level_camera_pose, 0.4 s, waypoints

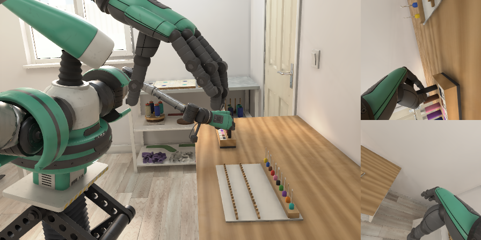R -13 87 410, 0 100 0, 97 0 -26, 96, tips 15 -12 123, 21 106 124, 4 106 125, -13 107 122, -28 104 102. L 192 435 1329, 40 49 78, -89 2 45, 2, tips 15 -34 124, 16 -58 126, 6 -45 62, -10 -42 56, -22 -42 51. Base. Camera 522, -1 28 96, 100 5 0
R497522352500600500597500474096t500500500i500500500m500500500r500500500l500500500 L548609582540549578411502545002t500500500i500500500m500500500r500500500l500500500 B500500500

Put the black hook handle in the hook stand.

L548614582540548578411502545000t501490497i502511497l501500500
